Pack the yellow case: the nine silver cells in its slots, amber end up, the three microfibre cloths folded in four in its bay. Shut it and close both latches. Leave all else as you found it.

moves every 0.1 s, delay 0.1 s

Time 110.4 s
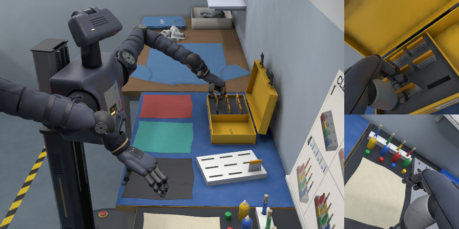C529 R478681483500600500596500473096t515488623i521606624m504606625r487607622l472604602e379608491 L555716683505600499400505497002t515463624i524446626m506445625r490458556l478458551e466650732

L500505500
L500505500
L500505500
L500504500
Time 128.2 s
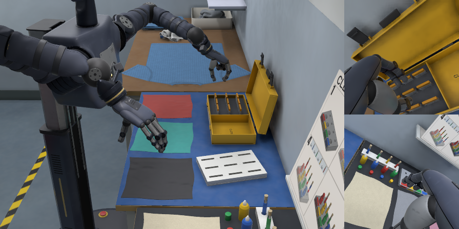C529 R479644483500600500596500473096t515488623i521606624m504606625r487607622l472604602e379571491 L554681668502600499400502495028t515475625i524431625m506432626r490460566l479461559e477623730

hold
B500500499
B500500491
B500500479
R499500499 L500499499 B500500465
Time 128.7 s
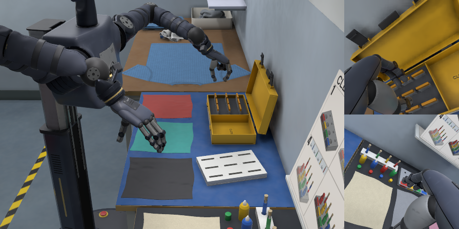C529 R474644481500600500595500469096t515488623i521606624m504606625r487607622l472604602e376571492 L557681663502600499400502499028t515475625i524431625m506432626r490460566l479461559e480623728

L500499498 B500500453
B500500442
R499500499 B500500434
L500500499 B500500428
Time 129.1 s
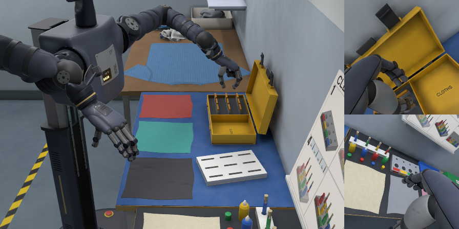C529 R454644473500600500590500455096t515488623i521606624m504606625r487607622l472604602e358571500 L564681641501600498401502514028t515475625i524431625m506432626r490460566l479461559e500623716

R499499500 B500500425
B500500424
L500499500 B500500426
B500500430
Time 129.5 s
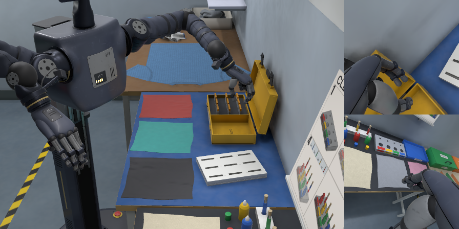C529 R420644468500600500576500435096t515488623i521606624m504606625r487607622l472604602e336571516 L569681602501600498408502538028t515475625i524431625m506432626r490460566l479461559e523623694

B500500436
B500500444
L500500501 B500500455
R501500501 B500500468
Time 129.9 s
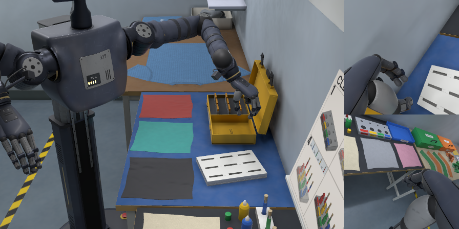C529 R401644469500600500565500424096t515488623i521606624m504606625r487607622l472604602e323571531 L567681580501600498414502551028t515475625i524431625m506432626r490460566l479461559e537623674

L500500502 B500500481
R502500500 B499500493
L501501502 B490500499
B476500501
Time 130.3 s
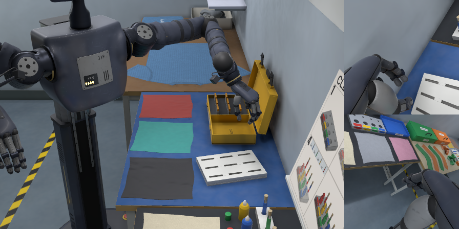C529 R396644470500600500563500422096t515488623i521606624m504606625r487607622l472604602e320571535 L566681576500600498416501554028t515475625i524431625m506432626r490460566l479461559e539623672

B462500501
B451500501
B443500500
B441500500
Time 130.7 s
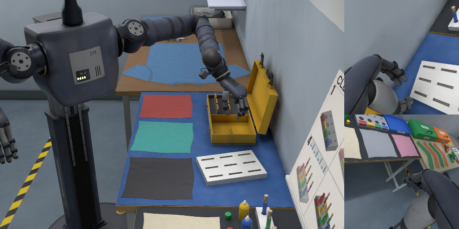C529 R381644489500600500563500422096t515488623i521606624m504606625r487607622l472604602e307571551 L551681595501600498416502554029t515475625i524431625m506432626r490460566l479461559e526623687

B443500500
B450500500
B461500500
L501500498 B474500500
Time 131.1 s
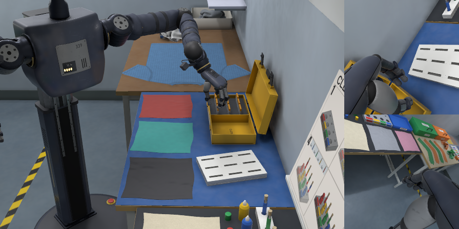C529 R368644505500600500563500422096t515488623i521606624m504606625r487607622l472604602e294571567 L539681611501600498416502554029t515475625i524431625m506432626r490460566l479461559e513623704

hold
B498500505
B501500515
B501500528
